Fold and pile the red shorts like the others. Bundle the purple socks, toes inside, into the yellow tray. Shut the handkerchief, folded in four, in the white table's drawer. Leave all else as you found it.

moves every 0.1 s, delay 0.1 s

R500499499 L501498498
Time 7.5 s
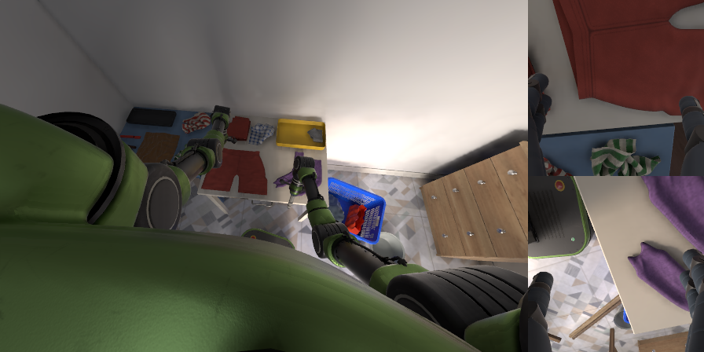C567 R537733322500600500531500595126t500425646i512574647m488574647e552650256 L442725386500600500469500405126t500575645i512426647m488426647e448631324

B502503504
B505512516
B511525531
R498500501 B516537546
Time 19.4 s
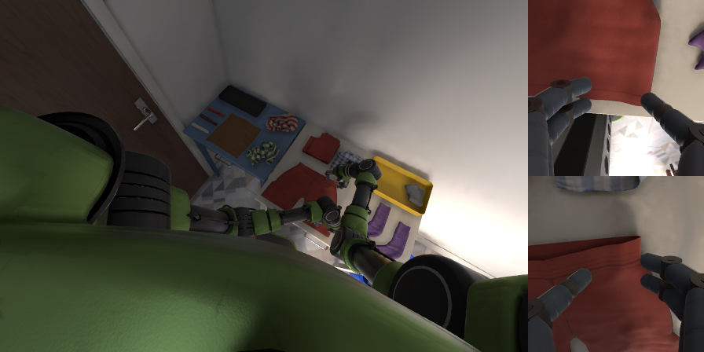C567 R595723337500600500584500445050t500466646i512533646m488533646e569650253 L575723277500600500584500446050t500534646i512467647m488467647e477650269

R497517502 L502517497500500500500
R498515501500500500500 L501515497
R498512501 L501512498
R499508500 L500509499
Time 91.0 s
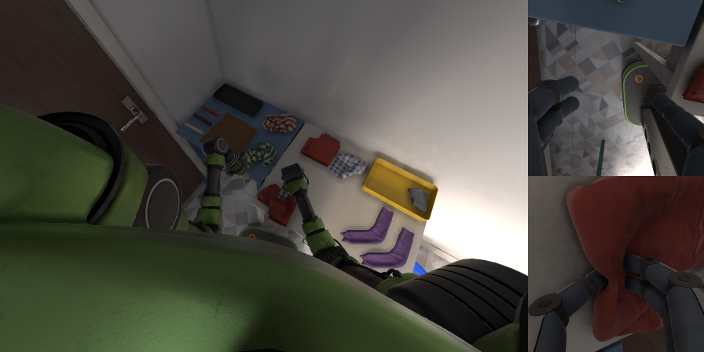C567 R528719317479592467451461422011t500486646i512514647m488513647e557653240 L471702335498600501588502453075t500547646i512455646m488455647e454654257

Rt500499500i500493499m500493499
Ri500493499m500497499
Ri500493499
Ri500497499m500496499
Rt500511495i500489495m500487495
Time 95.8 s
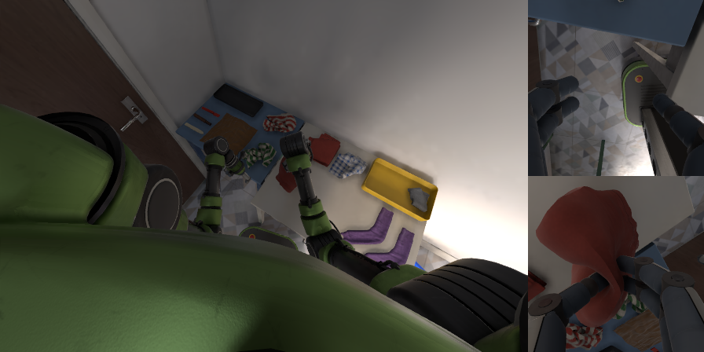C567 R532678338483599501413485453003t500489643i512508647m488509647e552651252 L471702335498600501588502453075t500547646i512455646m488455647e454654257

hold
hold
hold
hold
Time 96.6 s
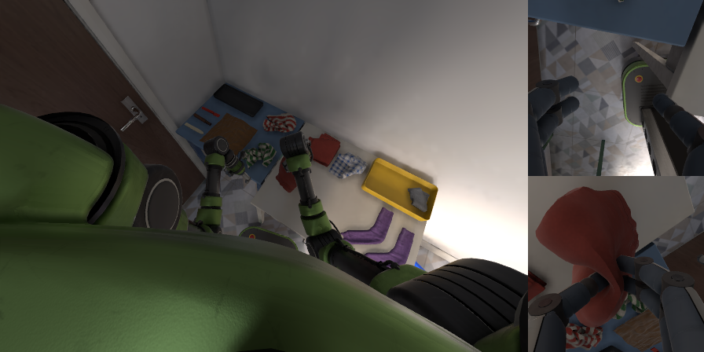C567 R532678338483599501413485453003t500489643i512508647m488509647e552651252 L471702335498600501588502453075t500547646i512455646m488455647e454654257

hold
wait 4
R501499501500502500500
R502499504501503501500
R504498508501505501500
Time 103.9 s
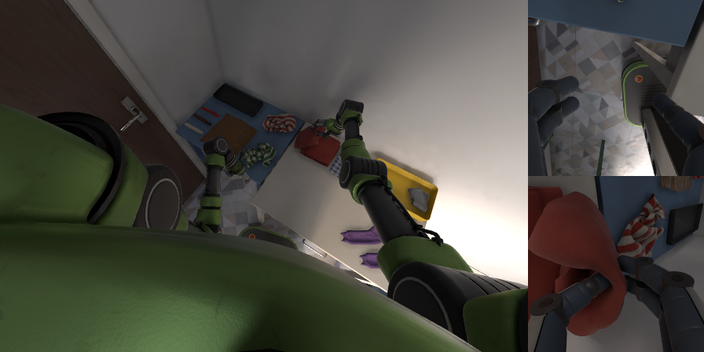C567 R567697398442571541441430539002t500490642i512509647m488509647e570623300 L466707335498600501587502451075t500547646i512455646m488455647e448658257

R516511488501499503500
R514509489
R513507491501500502500
R510505492501500502500
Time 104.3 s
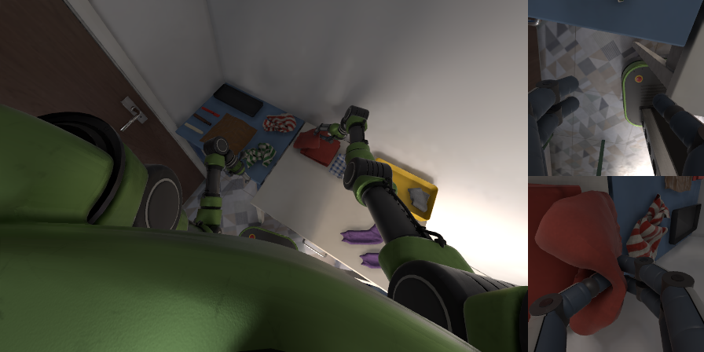C567 R572701395440568541443427538002t500490642i512509647m488509647e573624299 L466707335498600501587502451075t500547646i512455646m488455647e448658257

R508504493
hold
R502500497
hold
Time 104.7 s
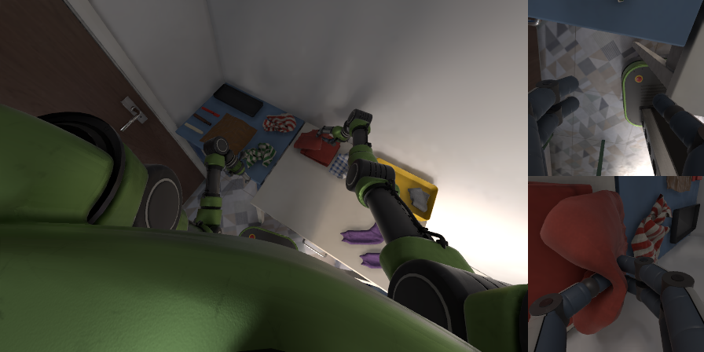C567 R575703393439567542444426537002t500490642i512509647m488509647e575625298 L466707335498600501587502451075t500547646i512455646m488455647e448658257

hold
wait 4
R499498498
hold
hold
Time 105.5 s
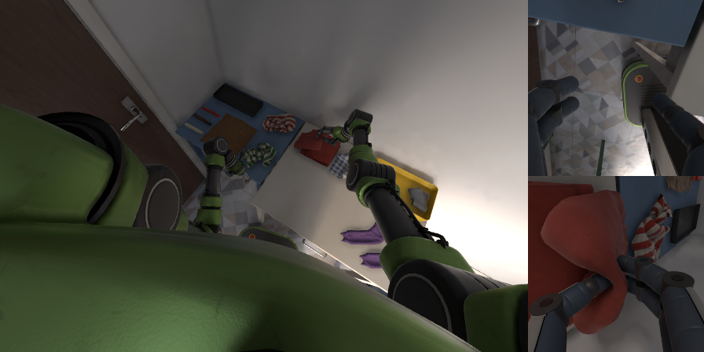C567 R575703393439567542444426537002t500490642i512509647m488509647e575625298 L466707335498600501587502451075t500547646i512455646m488455647e448658257

hold
hold
R501500498
R502502497
R505505495
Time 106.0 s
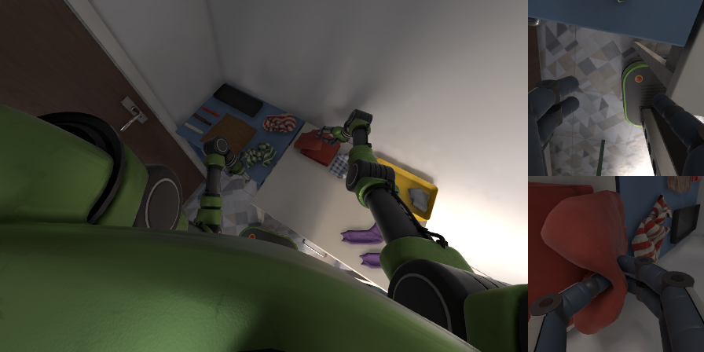C567 R575703393439567542444426537002t500490642i512509647m488509647e575625298 L466707335498600501587502451075t500547646i512455646m488455647e448658257

R506507494499500500500
R508509493
R509510492499500499500
R510510491
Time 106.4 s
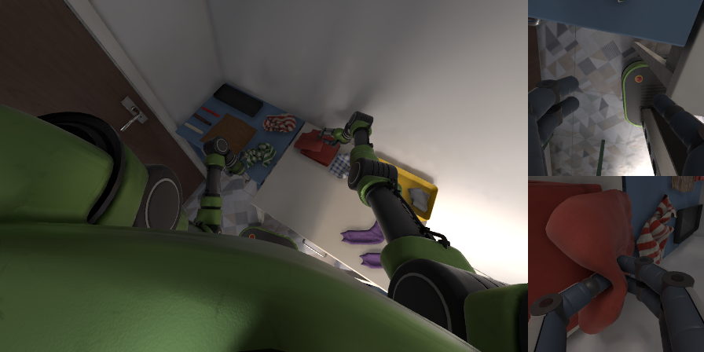C567 R577706391438567541444426538002t500490642i512509647m488509647e576624298 L466707335498600501587502451075t500547646i512455646m488455647e448658257

R510510491
R510509492500500499500
R510508492
R511507492499500499500
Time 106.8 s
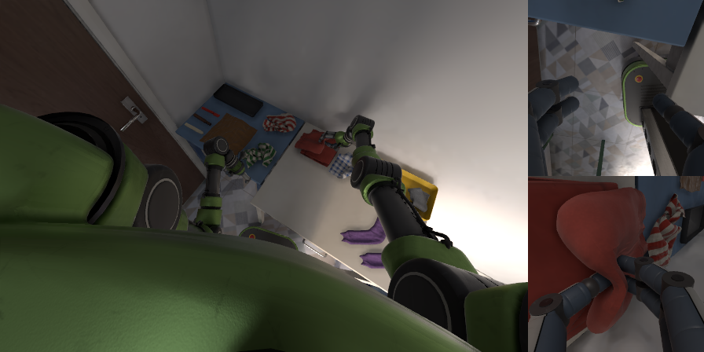C567 R580709389439568541443427538002t500490642i512509647m488509647e578622299 L466707335498600501587502451075t500547646i512455646m488455647e448658257

R511507491499500498500
R511506491
R510506490499500498500
R510505491
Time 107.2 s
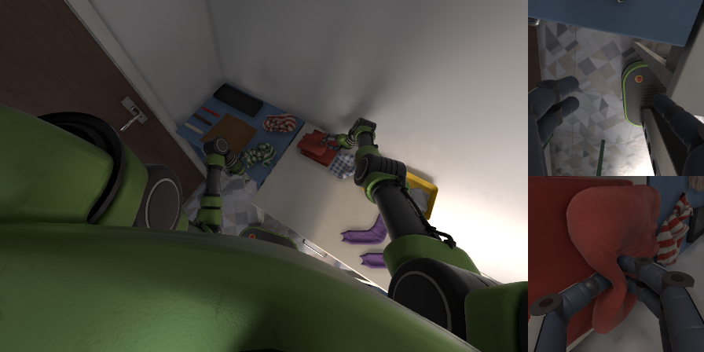C567 R584712387440569540442428538002t500490642i512509647m488509647e580620300 L466707335498600501587502451075t500547646i512455646m488455647e448658257

R509504491499500498500
R508502493
R506502493
hold
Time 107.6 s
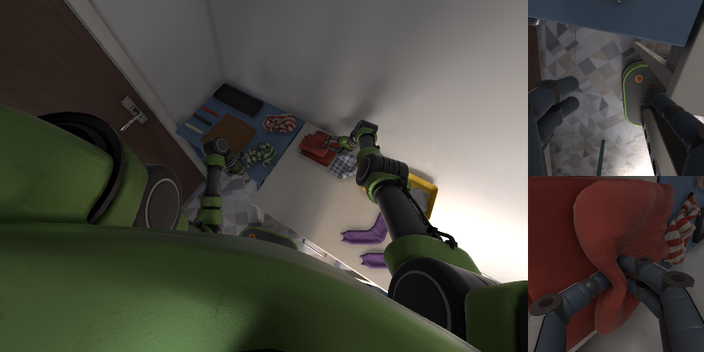C567 R587714385441571539441429539002t500490642i512509647m488509647e581620299 L466707335498600501587502451075t500547646i512455646m488455647e448658257

hold
hold
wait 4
R501499496
R502499494499500499500
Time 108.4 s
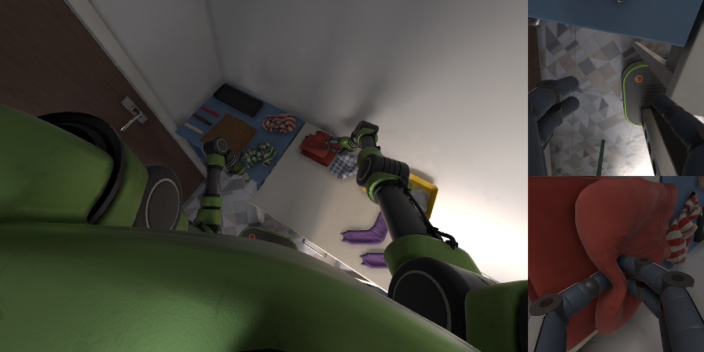C567 R587714385441571539441429539002t500490642i512509647m488509647e581620299 L466707335498600501587502451075t500547646i512455646m488455647e448658257

R505500491
R506500490
R507500488499500499500
R506500489499500498500
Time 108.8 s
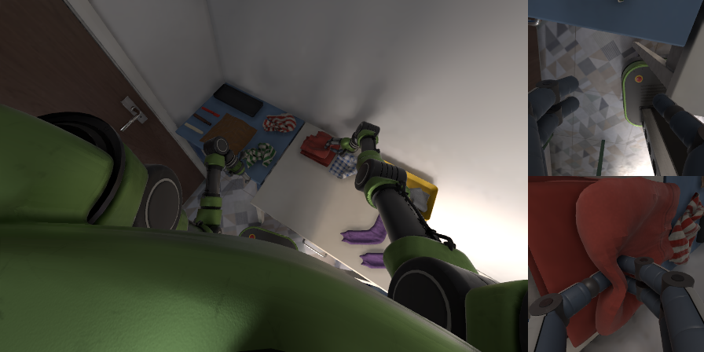C567 R589715383442572539440430540002t500490642i512509647m488509647e581623297 L466707335498600501587502451075t500547646i512455646m488455647e448658257

R506500489
R505500492
R503499494
hold
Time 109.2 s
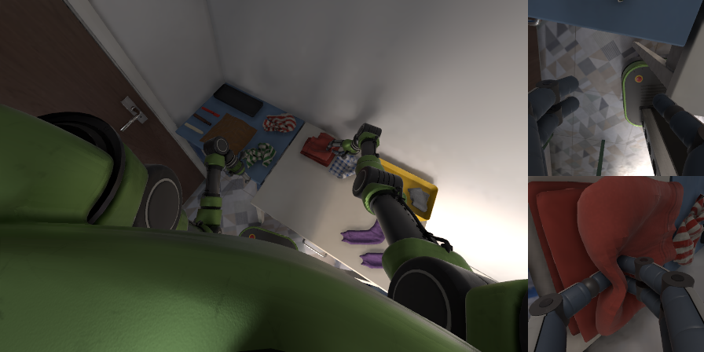C567 R591715380443573538439432540002t500490642i512509647m488509647e580628293 L466707335498600501587502451075t500547646i512455646m488455647e448658257

R500499497
hold
R500499498
hold
hold
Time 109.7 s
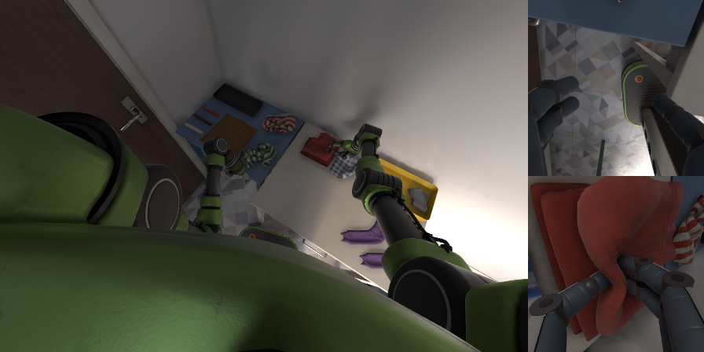C567 R591715379443573538439432540002t500490642i512509647m488509647e580629292 L466707335498600501587502451075t500547646i512455646m488455647e448658257

R498498500t500519490i500481490m500480490
R496497501t500504498i500497496m500496496
R495496501t500489502i500511499m500511499
R495495501t500485503i500515500m500514500
Rt500484503i500516501m500515500
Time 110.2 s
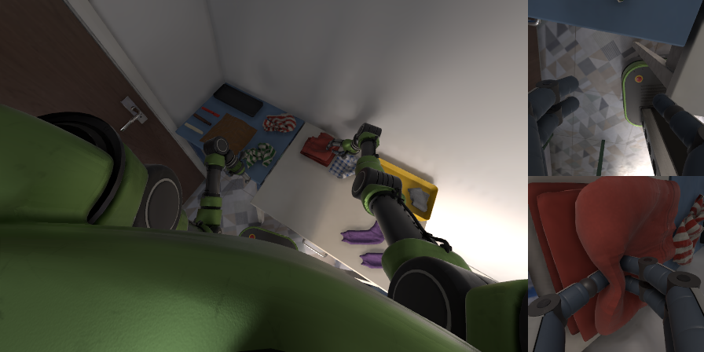C567 R590715380443573538439432540012t500485643i512514646m488514646e580628292 L466707335498600501587502451075t500547646i512455646m488455647e448658257

R497496500i500509501m500508501
R498496500t500498500i500503500m500503500
Rt500501500i500499500
R501496499
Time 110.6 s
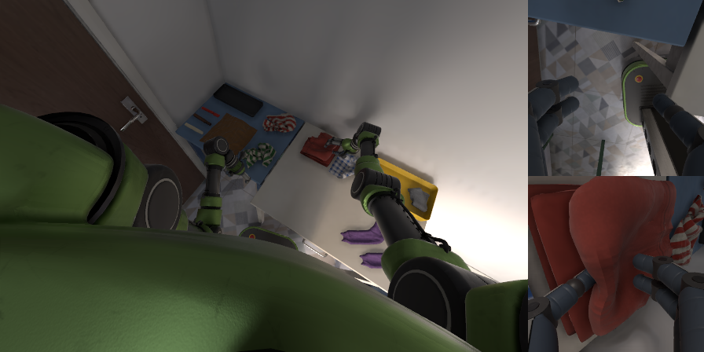C567 R590714380443573538439432540035t500473646i512525647m488525647e579629292 L466707335498600501587502451075t500547646i512455646m488455647e448658257

R503497497
R507497495
R510498493
R513498491
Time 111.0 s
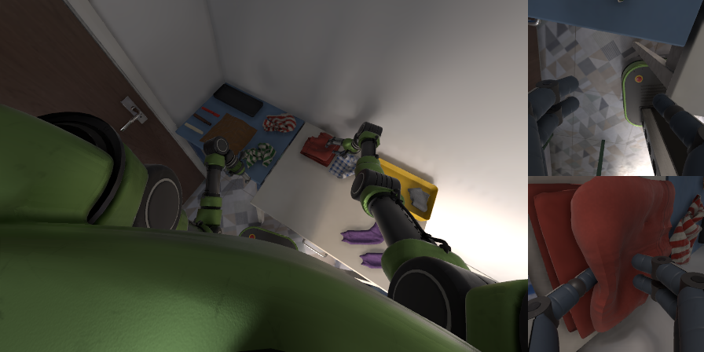C567 R591713380443573538439432540033t500474646i512524647m488524647e580629291 L466707335498600501587502451075t500547646i512455646m488455647e448658257

R515498489
R516498488
R516498487
R514498487499500499500
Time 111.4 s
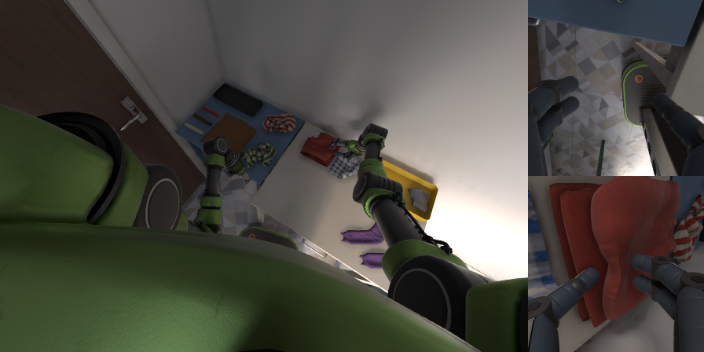C567 R595713377443573538439432540033t500474646i512524647m488524647e581631289 L466707335498600501587502451075t500547646i512455646m488455647e448658257

R512496488
R510494489499500497500
R509492489498500497500
R508490488498500496500
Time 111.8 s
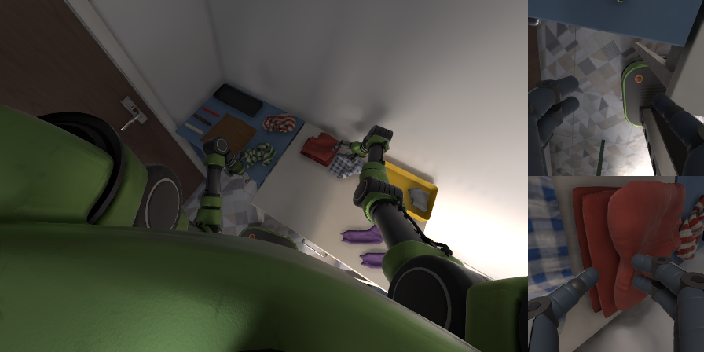C567 R599712373444574537438433541033t500474646i512524647m488524647e582633286 L466707335498600501587502451075t500547646i512455646m488455647e448658257

R507486488497500496500
R506484487497500496500
R505481487497500496500
R504480486498500496500
